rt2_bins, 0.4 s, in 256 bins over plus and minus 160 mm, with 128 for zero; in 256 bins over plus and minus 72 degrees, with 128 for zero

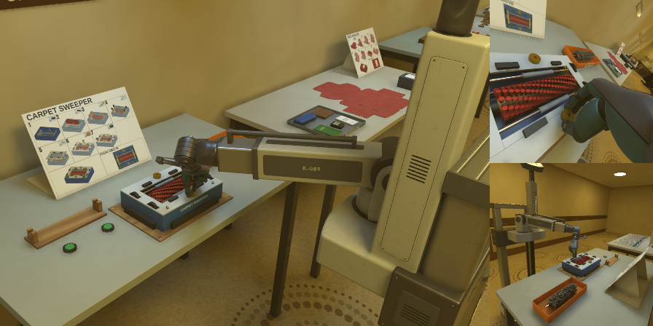R 626 142 83, 2 1 -100, 48 -88 0, 18, tips 14 30 122, 25 63 123, 6 64 122, -8 28 64, -17 31 57. Base. Camera -285 1101 912, 52 -71 -48, -78 -62 8

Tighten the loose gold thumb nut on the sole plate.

0 128 128 129 128 128 56 200 124 105 138 131 140 131 129 139 132 127 128 129 128 128 128 128 128 128
